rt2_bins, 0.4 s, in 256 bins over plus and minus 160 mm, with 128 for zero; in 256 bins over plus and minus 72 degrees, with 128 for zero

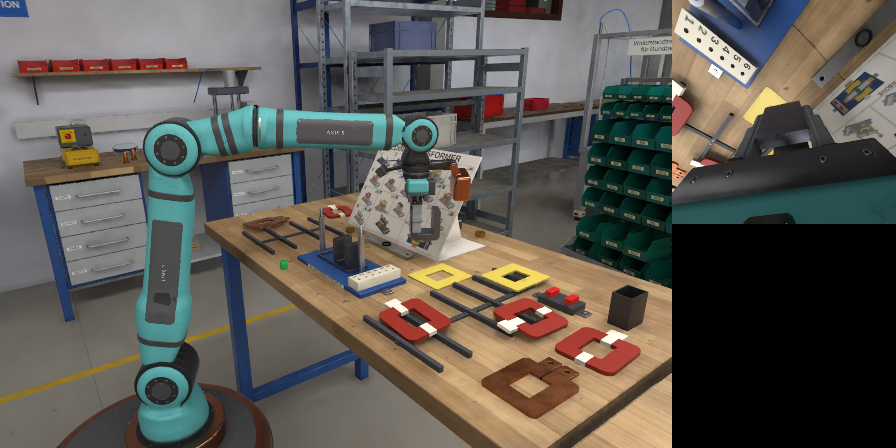R 530 -452 126, 0 0 -100, 81 59 0, 50. Base. Camera -437 -1020 495, 72 62 -31, 64 -77 -3

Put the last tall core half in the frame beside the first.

0 97 204 139 128 128 87 163 128 128 128
